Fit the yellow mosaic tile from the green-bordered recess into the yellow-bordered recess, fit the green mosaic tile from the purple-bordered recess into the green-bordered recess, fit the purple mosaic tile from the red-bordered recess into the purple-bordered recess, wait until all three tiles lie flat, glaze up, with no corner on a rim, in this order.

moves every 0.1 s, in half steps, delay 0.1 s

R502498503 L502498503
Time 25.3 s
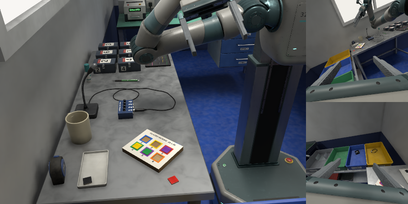C532 R545565425519555419405531498128e489595508 L664592406405531501509523597128e764630454

hold
Re496490515
Re495484526
Re494480532
Re494482529
Re495486526
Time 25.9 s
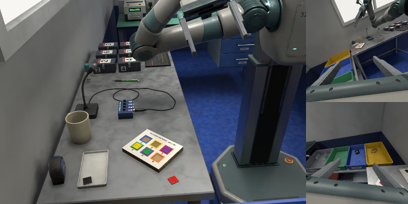C532 R545565425519555419405531498128e489593511 L664592406405531501509523597128e764630454

Re496482525
hold
hold
hold
hold
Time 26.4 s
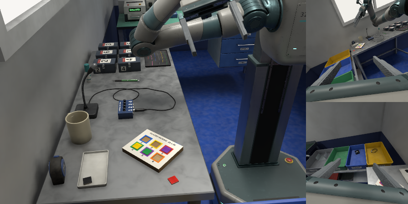C532 R545565425519555419405531498128e488590515 L664592406405531501509523597128e764630454

R487506502501504502500
R468518501502510503497
R446534500506516505500
R427548502509522508482 L501498502
R410560502512526509500
R400568502513530511474e512538536
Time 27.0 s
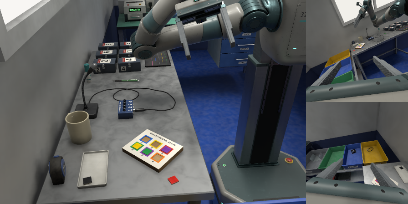C532 R535571425510559420404527508107e489596518 L664592406405531501509523597128e764630454

R395574502513530511500
R395578502513530511475
R396580504513530511500
R398582503513530511482
R404586504511530512500
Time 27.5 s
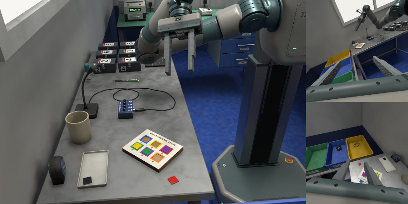C532 R513587425490566425407519530042e493605526 L664592406405531501509523597128e764630454

R408590503511530512496e517526540
R412594505511528512500e515520541
R418598506513528511500
R425602506513528511500
R432604505511528512500
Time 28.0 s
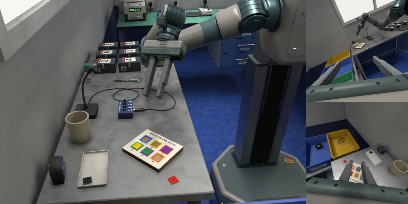C532 R496605425472570434413510548034e496610533 L664592406405531501509523597128e764630454

R444600504510526510500
R455592506509522508500
R469578505505516506500
R478562504e511512515
R488546504
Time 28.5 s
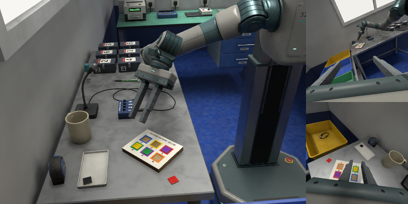C532 R483627425456572446423500563034e499615538 L663592406405531501509523597128e764630454

R492532503
R497518502
R498510501
hold
hold
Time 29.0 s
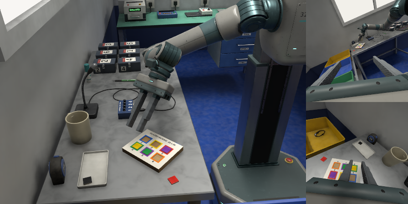C532 R482633425456572447423500564034e500616540 L664592406405531501509523597128e764630454

R501498502
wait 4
R504494505
hold
hold
hold
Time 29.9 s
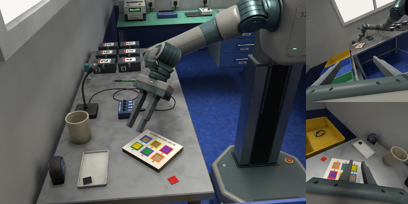C532 R482633426456572447423500564034e500616540 L664592406405531501509523597128e764630454

hold
R504518495503500498500
R503540490505500496500
R502554486
R502556489502502496500
R504548492502502496500
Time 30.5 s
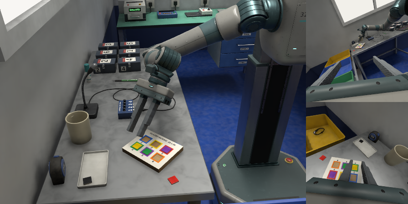C532 R482639424457574448423500564034e500617539 L664592406405531501509523597128e764630454

R502542496e502506499
R503530498
R503518500
R501508502
hold
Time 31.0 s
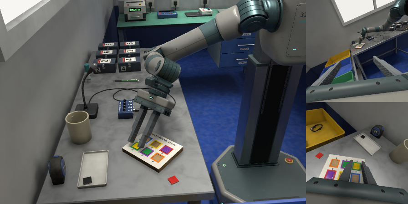C532 R482647423458575449424501565034e501619538 L664592406405531501509523597128e764630454

hold
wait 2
R502500503
R502502503
hold
hold
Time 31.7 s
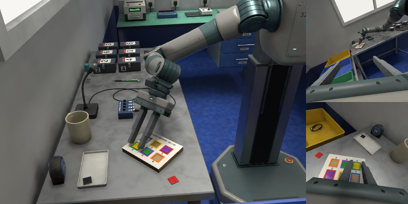C532 R482648423457575449424501565034e502619539 L664592406405531501509523597128e764630454

hold
R502502503502498499487
hold
hold
R501502502501500502500
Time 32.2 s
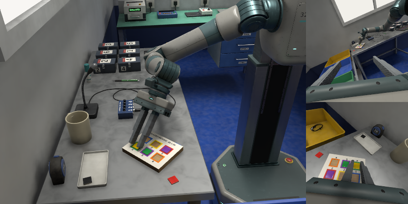C532 R482648423458575449423501564024e502619539 L664592406405531501509523597128e764630454

R501502502501500502495
hold
hold
R501494502
R504486502
R517478503
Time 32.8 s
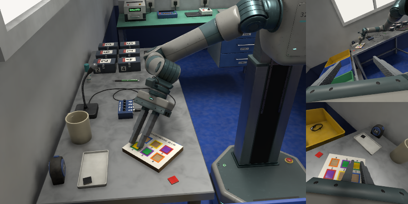C532 R482648423458575449423500564024e501619539 L663592406405531501509523597128e764630454

R535474504
R559480506
R575488507
R575498507e499502486
R562504507e499502488
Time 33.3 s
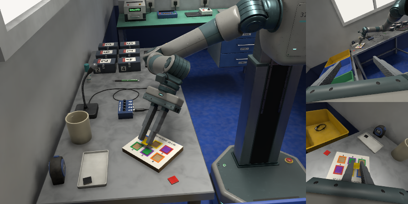C532 R493645424457575449424500564024e501619536 L664592406405531501509523597128e764630454

R539510506e500502493
R521510505e500504497
Re500502497
R504502502
hold
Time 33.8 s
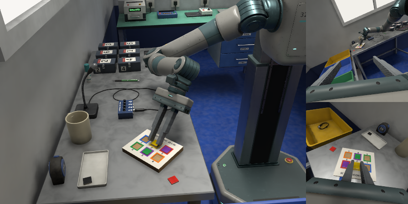C532 R498646424458575449423500564024e501620536 L663592406405531501509523597128e764630454

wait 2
R501498502
R501500502
R501502502
R501504502
R500502500
R500502500
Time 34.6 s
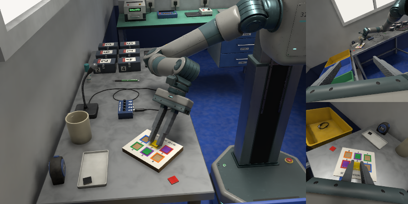C532 R498647424458575449423500564024e502620536 L664592406405531501509523597128e764630454

hold
R500502500
hold
R501500502
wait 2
R501500502500500500515
R501500502500500500510
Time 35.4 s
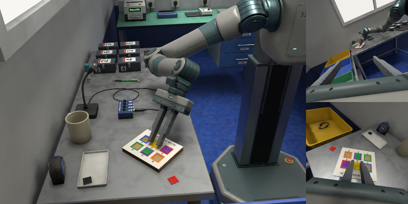C532 R498648424458575449423500564024e502620536 L664592406405531501509523597128e764630454

hold
hold
hold
hold
R501490502
R500482500
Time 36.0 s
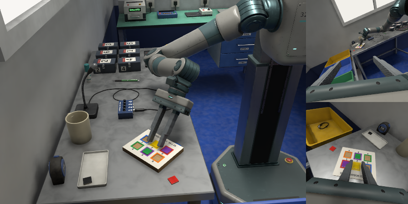C532 R498648424458575449423500564034e502620536 L664592406405531501509523597128e764630454

R494476492500502500500
R485476483
R474484472498504501500
R467492462
R468500464498504501500e486484468
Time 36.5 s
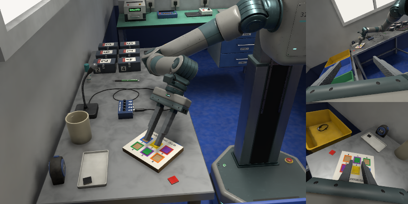C532 R494644419457575450425501566034e499618531 L664592406405531501509523597128e764630454

R475506469
R484510482498502501500
R494512492
R500510500
R501510502
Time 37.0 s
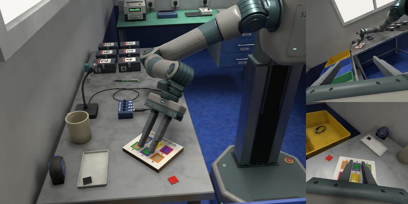C532 R491646415456574450425500567034e498617528 L664592406405531501509523597128e764630454

hold
R501504502
hold
hold
hold
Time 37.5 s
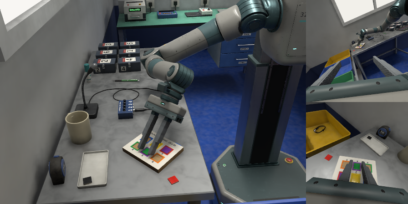C532 R491648415456574450425501567034e499618529 L664592406405531501509523597128e764630454

R501498504
R501498504500500500487
hold
hold
hold
hold
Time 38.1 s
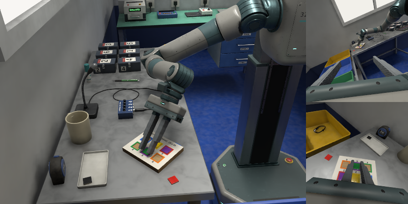C532 R491648415456574450425501567024e499618529 L664592406405531501509523597128e764630454

R500498503500500500495
hold
hold
hold
hold
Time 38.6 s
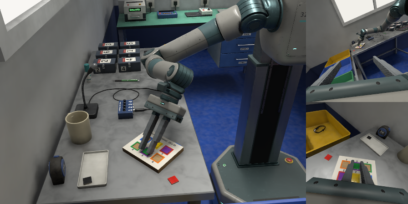C532 R490648415456574450425501567024e499618529 L664592406405531501509523597128e764630454

R501490502
R500480503
R494474509
R486476518
R472484530
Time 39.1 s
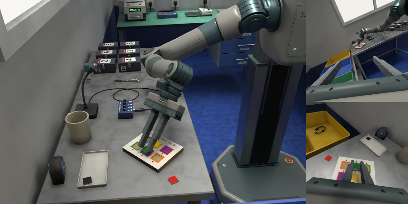C532 R489645416456574450425501567024e499617530 L663592406405531501509523597128e764630454

R462492536
R462500536
R468506531
R481508519
R493508510
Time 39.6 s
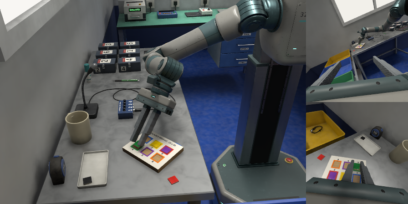C532 R482645422456574450425501566024e501619537 L664592406405531501509523597128e764630454

hold
R502502503
hold
R501498502
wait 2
R501500502
Re496494501
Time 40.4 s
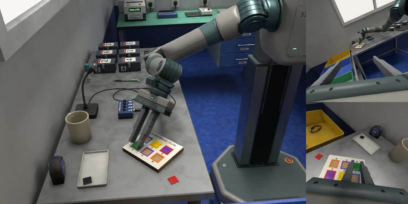C532 R482647423456574450425501567024e502620538 L663592406405531501509523597128e764630454

R502502503
R501502502
R500502500
hold
R500500500
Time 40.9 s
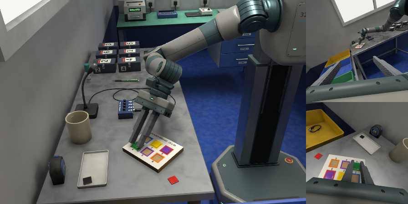C532 R482648423456574450425500567024e502619538 L664592406405531501509523597128e764630454

R501500502
hold
hold
hold
R501496502500500500514
R501496502500500500510
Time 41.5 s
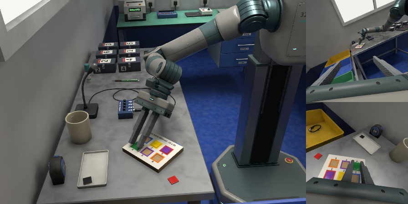C532 R482648422456574450425501567024e502619538 L664592406405531501509523597128e764630454

hold
hold
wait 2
R501490502
R504482502
R512476499
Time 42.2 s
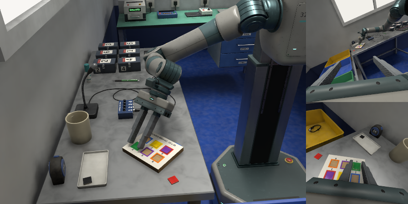C532 R482647422456574450425501567034e501619538 L664592406405531501509523597128e764630454

R522478496
R541484492
R559492486
R574494483502498499500e486488458
R582496480e483484450
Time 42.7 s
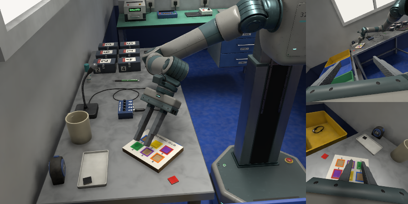C532 R490644420456574450425501567034e500618533 L664592406405531501509523597128e764630454

R580496481
R576498482502500499500
R562502487
R546506491
R526510495
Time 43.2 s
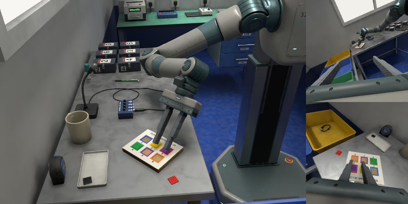C532 R505645416456575451425500566034e497616523 L664592406405531501509523597128e764630454

R514512499
R506512501
R501510502
R501506502
R501504502
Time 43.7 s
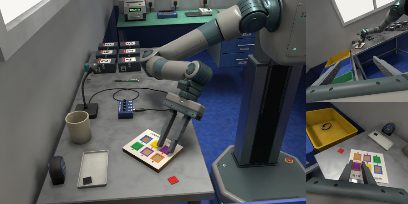C532 R506647416457575451425500566034e498617523 L664592406405531501509523597128e764630454

hold
hold
hold
R501500502500500500487
hold
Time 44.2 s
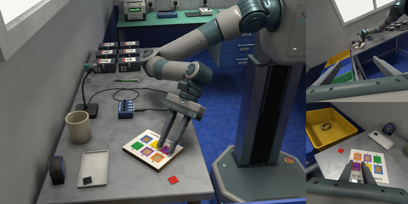C532 R506648416457575450425500566024e498617523 L664592406405531501509523597128e764630454

hold
hold
R501500502502500499495
hold
hold
hold
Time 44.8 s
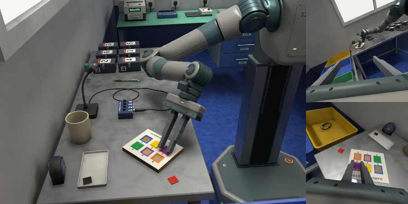C532 R506648416457576451425500566024e498617522 L664592406405531501509523597128e764630454

R502490503
R500482503
R486476501e492488503
R467476499e493486508
R444484499e495488521
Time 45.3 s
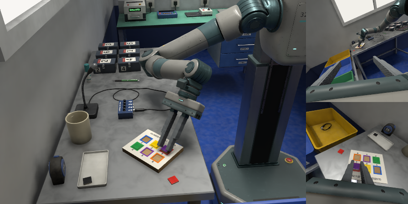C532 R504645416457576451425500566024e497615523 L664592406405531501509523597128e764630454

R429492498498500501500e499494526
R430500499
R440506499
R464508502
R484508502
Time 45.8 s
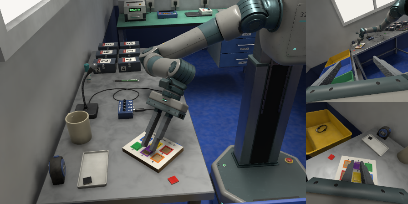C532 R491645415457576451425500566024e497615528 L663592406405531501509523597128e764630454

R497506502
hold
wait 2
R501498502
R501500502
R501502502
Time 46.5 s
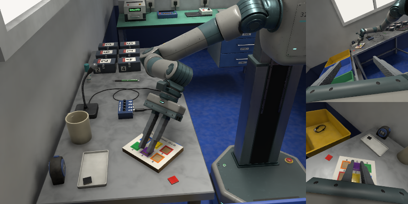C532 R490647415457575451425500566024e498616528 L664592406405531501509523597128e764630454

R501502502
R501502502
R500500500
R500500500
R500500500
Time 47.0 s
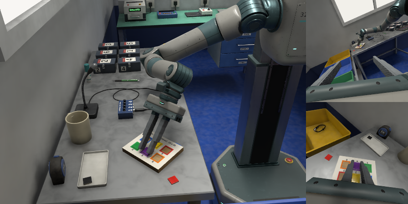C532 R490648415457575451425500566024e498616528 L664592406405531501509523597128e764630454

hold
R501498502
hold
hold
R501498502500500500515
R501498502500500500510
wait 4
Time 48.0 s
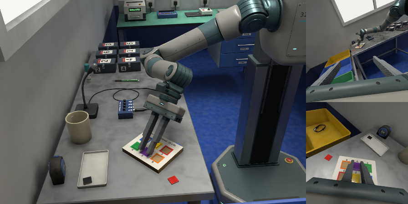C532 R490648415457576451425500566024e498616528 L664592406405531501509523597128e764630454

hold
R502496503
hold
hold
hold
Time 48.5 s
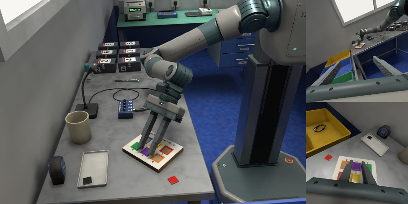C532 R490648415457575451425500566034e498616528 L664592406405531501509523597128e764630454

R501488502
R501478502500500500516
R505458506
R508442511500500500540
R517424520500500500540
R522414526500500500540e486470491
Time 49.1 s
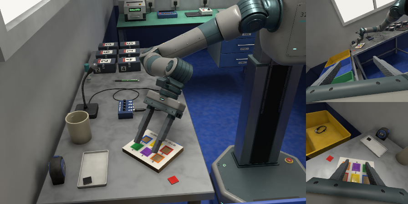C532 R491641416457575451425500566090e497614527 L663592406405531501509523597128e764630454

R528412532500500500538
R530420535
R527436530
R521454525
R512472516
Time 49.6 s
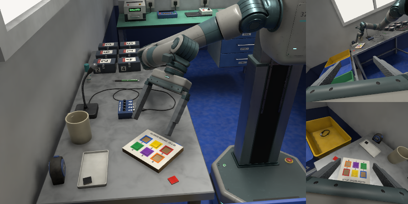C532 R496626421457575450425501566128e495610526 L664592406405531501509523597128e764630454

R507486510
hold
hold
hold
hold
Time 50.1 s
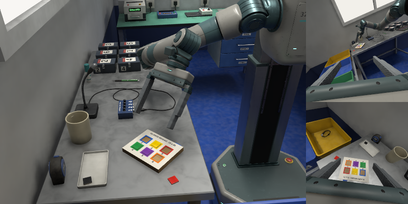C532 R497623423457576451425500566128e495610526 L664592406405531501509523597128e764630454

hold
hold
hold
hold
hold
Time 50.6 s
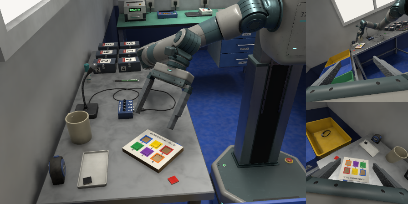C532 R497623423457576451425500566128e495610526 L664592406405531501509523597128e764630454

hold
hold
hold
hold
hold
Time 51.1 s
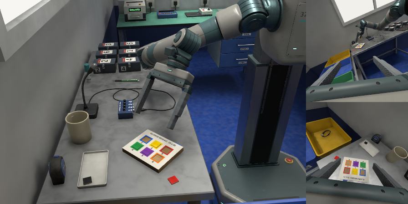C532 R497623423457576451425500566128e495610526 L664592406405531501509523597128e764630454

hold
hold
hold
hold
hold
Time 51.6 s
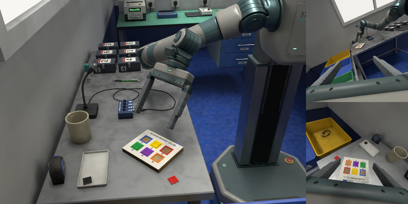C532 R497623423457576451425500566128e495610526 L664592406405531501509523597128e764630454

hold
hold
hold
hold
hold
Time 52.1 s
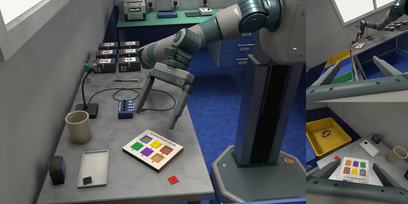C532 R497623423457576451425500566128e495610526 L664592406405531501509523597128e764630454

hold
hold
hold
hold
hold
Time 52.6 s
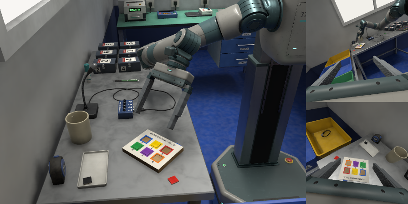C532 R497623423457576451425500566128e495610526 L664592406405531501509523597128e764630454

done
